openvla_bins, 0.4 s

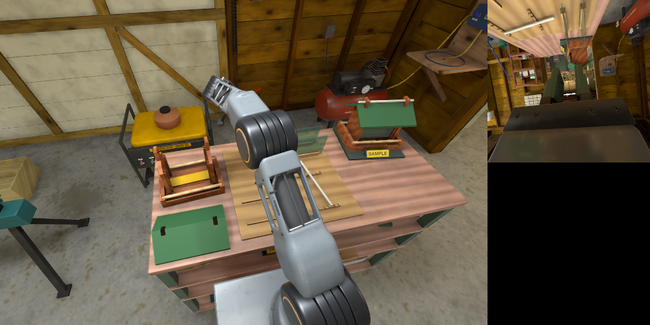R 52 -160 798, 72 32 62, -24 -72 65, 22. Base. Head -12 48. Camera 1600, 0 -67 -74

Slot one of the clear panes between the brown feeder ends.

200 128 154 124 113 143 59 128 128 128 128 128
